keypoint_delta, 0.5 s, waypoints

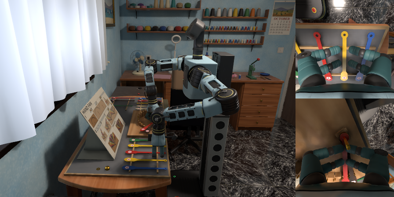R 53 621 1313, 12 99 -8, 83 -14 -53, 1, tips 19 -9 108, 19 9 108, -19 10 108, -19 -9 108. L 54 620 915, 0 100 0, -3 0 -100, 14, tips 19 15 109, 19 -15 109, -19 -15 109, -19 15 109. Base. Camera 662, 0 32 95, 100 -1 0

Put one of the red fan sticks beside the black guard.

R500500500504500497496501502t500501500i500496497m500495496r500505495 L500544501501499500501499500t500500500i500500500m500500500r500500500 B500500500
